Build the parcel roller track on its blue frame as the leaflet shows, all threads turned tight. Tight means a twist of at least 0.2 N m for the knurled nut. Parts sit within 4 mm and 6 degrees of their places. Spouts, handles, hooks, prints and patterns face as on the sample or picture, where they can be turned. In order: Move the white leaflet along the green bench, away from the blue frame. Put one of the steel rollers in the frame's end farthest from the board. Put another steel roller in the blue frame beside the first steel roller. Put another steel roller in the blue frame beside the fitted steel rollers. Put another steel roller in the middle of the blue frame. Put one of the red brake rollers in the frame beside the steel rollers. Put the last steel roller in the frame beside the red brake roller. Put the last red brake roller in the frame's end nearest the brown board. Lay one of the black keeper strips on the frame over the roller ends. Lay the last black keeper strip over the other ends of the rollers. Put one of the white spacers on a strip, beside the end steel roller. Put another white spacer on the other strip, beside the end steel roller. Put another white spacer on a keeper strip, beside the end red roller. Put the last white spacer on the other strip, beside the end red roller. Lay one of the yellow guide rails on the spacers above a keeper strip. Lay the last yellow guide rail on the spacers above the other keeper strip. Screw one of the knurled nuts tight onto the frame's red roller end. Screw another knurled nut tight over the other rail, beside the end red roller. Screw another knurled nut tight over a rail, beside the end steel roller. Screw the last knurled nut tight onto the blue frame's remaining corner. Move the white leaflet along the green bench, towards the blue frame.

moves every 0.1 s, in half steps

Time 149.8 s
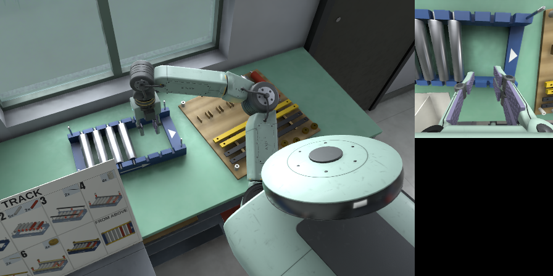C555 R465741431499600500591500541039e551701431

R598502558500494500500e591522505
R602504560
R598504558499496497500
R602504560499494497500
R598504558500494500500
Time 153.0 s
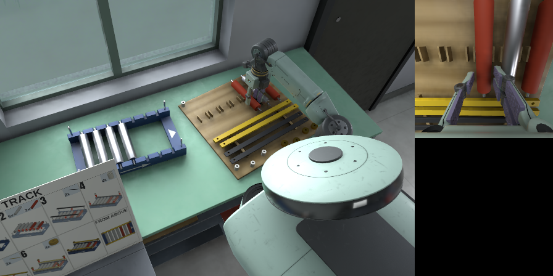C555 R559761485500600500583500556039e611718413

R500510500
hold
hold
R500500500500500500483
hold
hold
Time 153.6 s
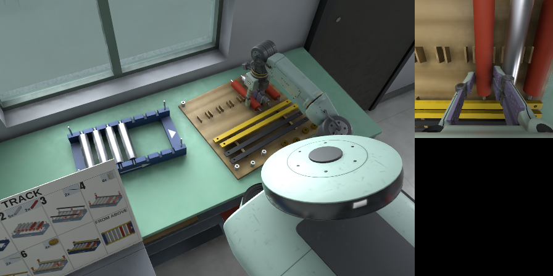C555 R559762485500600500583500556034e611719413

hold
hold
hold
hold
hold
R500488500
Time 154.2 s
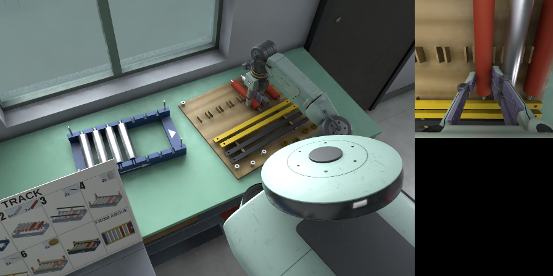C555 R559762485500600500583500556031e611719413

R500472500
R498442499
R494420494
R473412478
R448420457502502501500
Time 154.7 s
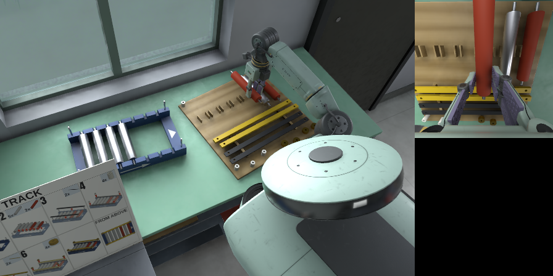C555 R556746483500600500583500556031e608712413

R425444437502504501500
R413470426500506500500
R410492424497506501500
R403498423499506502500
R404500425499506502500
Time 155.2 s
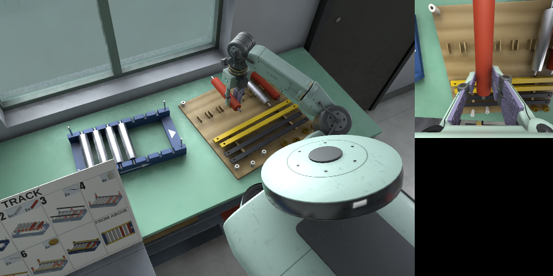C555 R533741464501600501586499552031e605704412

R404498430499506502500
R400500432499506502500
R399500434499506502500e451484525
R397500435499506502500e442504541
R398500440499506502500e435504542
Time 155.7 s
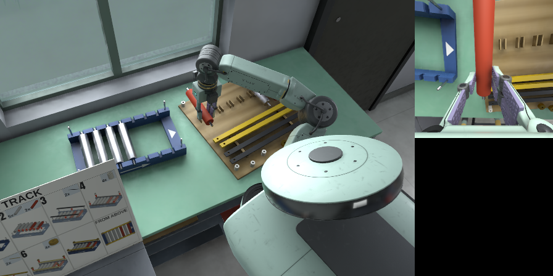C555 R511740448500600500588500547031e593700418

R393500442500506500500e424496537
R393498445502506501500e416504540
R391500445e408506538
R392502451499504502500
R389502453499506502500e397500525
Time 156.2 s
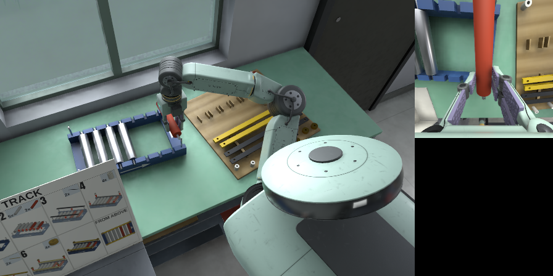C555 R480741433501600500590500543031e571700427

R389504456502506501500e394514525
R396518460502506501500e400516519
R408532464499506502500
R436544475
R460550485501502503500
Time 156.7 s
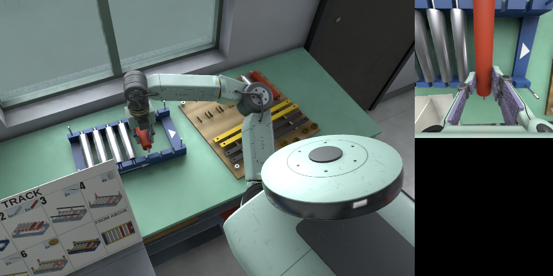C555 R459747424501600500592500539031e547703431

R484542496
R497526498
R502512501
hold
hold
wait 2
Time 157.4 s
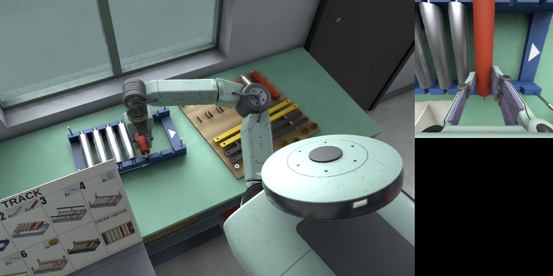C555 R457754424500600500592500538031e546706433

R500504500
R500510500
R500516500
R500518500
R500518500
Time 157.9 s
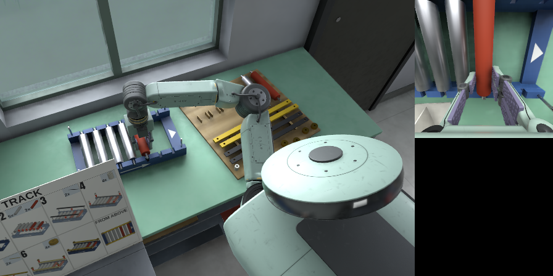C555 R457757424500600500592500539031e546707433

R500516500
R500512500
R500508500500500500510
R500504500500500500504
hold
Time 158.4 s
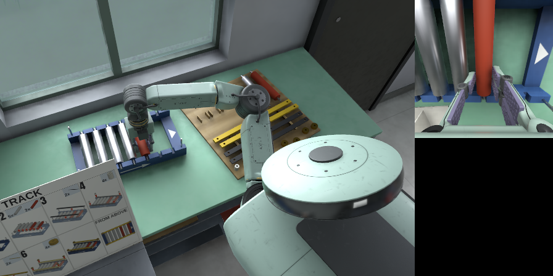C555 R457760424500600500592500539035e546708434

hold
hold
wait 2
R500488500
R502472501
R503448502
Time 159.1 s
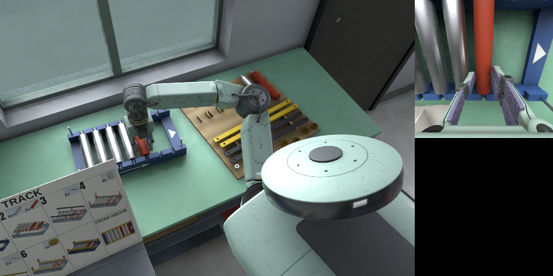C555 R457757424500600500592500539035e546707433

R510430506500500500504
R536426522500498500500
R565438539500496500500
R589460554500494500500
R596480558
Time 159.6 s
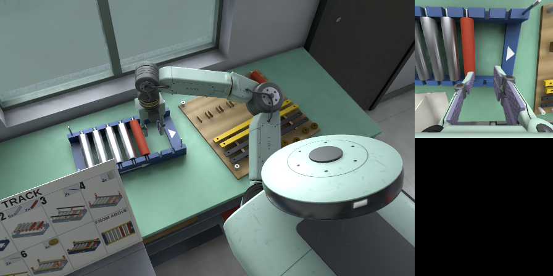C555 R468742431499600500591501541039e557702431

R599496560501496498500
R601502561501494498500e585526495
R601504561
R598504562498496499500
R599504560498494499500
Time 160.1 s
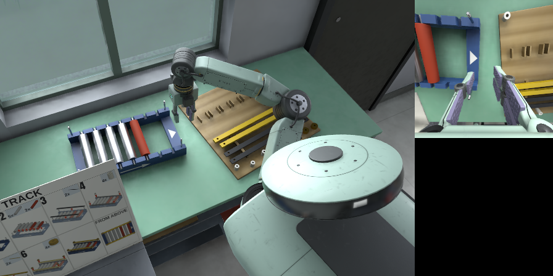C555 R494741446499600500590501544039e579707429

R601504561501494498500
R601504561501494498500e568504469
R599504560e562492464
R599504560500496500500e555498467
R599504560501494498500
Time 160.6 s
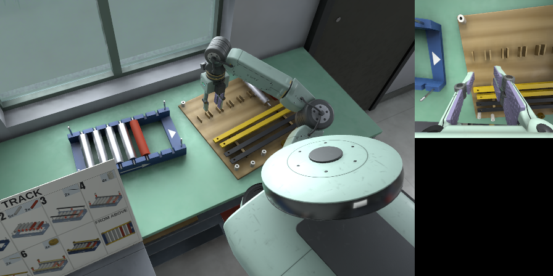C555 R519742462499600500587501549039e596709421

R600504563501494498500
R600504563501494498500e537492470
R601504561e533488470
R599502560502496501500e526496478
R599506560502496501500e520510488
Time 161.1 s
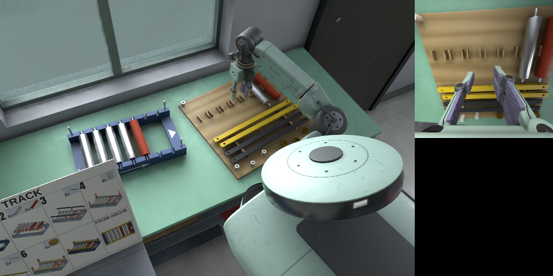C555 R545743478499600500585501553039e605710415

R601510561501496498500e515514494
R592518556501496498500
R580526550501494498500
R561536539
R538540526
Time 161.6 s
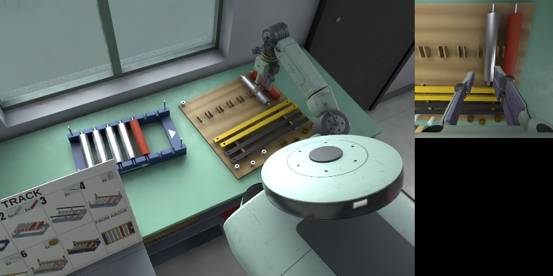C555 R566747490499600499583501556039e608714415

R518536513
R506524506
R500512500
hold
hold
